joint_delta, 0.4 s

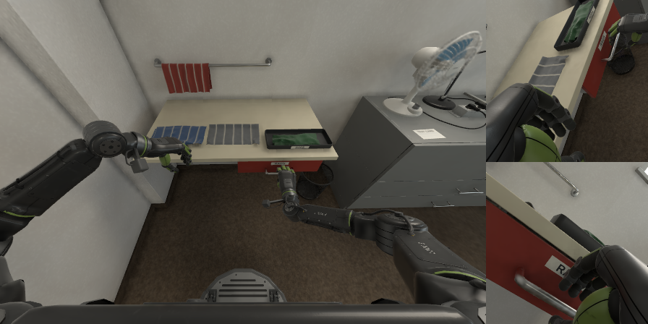R joints 42 34 -93 78 -51 -59 126, 579 -179 709, 71 0 -70, 70 -1 71, 30, tips 15 24 124, 21 70 125, 4 69 125, -12 70 122, -28 72 109. L joints 44 61 -39 119 74 -64 1, 453 209 938, 8 -6 -100, -70 70 -9, 26, tips 15 -26 124, 21 -67 125, 4 -67 125, -12 -67 122, -28 -70 109. Torso joints 392. Base. Head 0 49. Camera 100 1 1359, 66 0 -75, 0 -100 0

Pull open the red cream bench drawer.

R500467503424486533534501t500500500i500500500m500500500r500500500l500501500 L500500500500500500500499t500500500r500500500l500500500 B500500500
